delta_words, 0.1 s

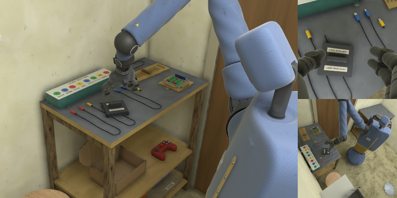R -88 748 1363, -10 84 53, 92 -13 38, 92, tips 0 -58 177, 15 56 178, -15 56 178. Base. Camera 858, 3 50 87, 100 -6 0

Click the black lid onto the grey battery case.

R left 20 down 19 near 21 tipaway 2 cw 1 tipleft 1 open 1t500499500i500500500m500500500 B500500500
